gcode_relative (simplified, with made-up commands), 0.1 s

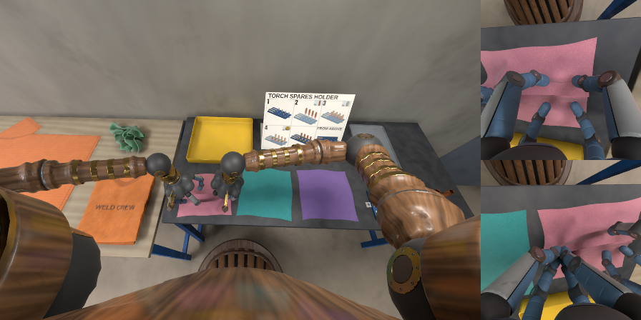R 399 86 52, 1 17 -99, 73 67 12, 0, tips 0 -10 180, 8 1 183, -2 10 184, -13 2 180. L 399 242 26, 0 -18 -98, -69 71 -13, 66, tips 0 42 179, 43 0 179, 0 -44 179, -42 0 179. Base. Camera 104 5 848, 51 2 -86, 3 -100 0

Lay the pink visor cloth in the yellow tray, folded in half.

T1 G91 G1 X0.0 Y0.0 Z0.0 A0.0 B0.0 C0.0 S0.0
T2 G91 G1 X-1.0 Y1.3 Z-0.2 A0.0 B0.0 C0.0 S57.8
T2 M100 (thumb) 0.0 -1.5 0.0
T2 M100 (index) -1.0 0.0 0.0
T2 M100 (middle) 0.0 1.1 0.0
T2 M100 (ring) 1.4 0.0 0.0
